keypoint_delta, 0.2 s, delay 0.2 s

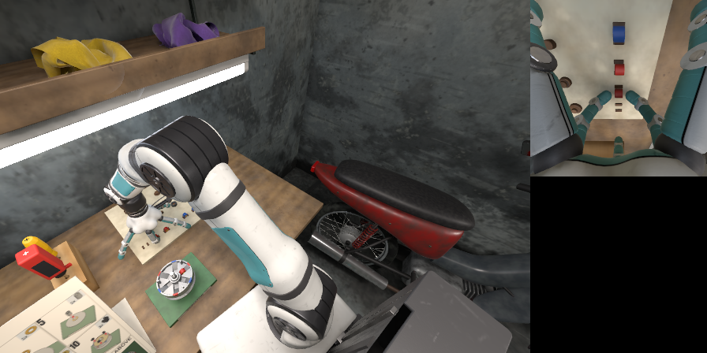R -397 701 391, 0 100 0, -9 0 -100, 155, tips 0 -119 127, 112 -36 129, 12 16 147, -69 95 129, -19 -6 147. Base. Camera 730, 0 71 70, 100 0 0

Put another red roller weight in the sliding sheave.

R500500500499500494500500507t500500500i500501500m494491497r500500500l509503498
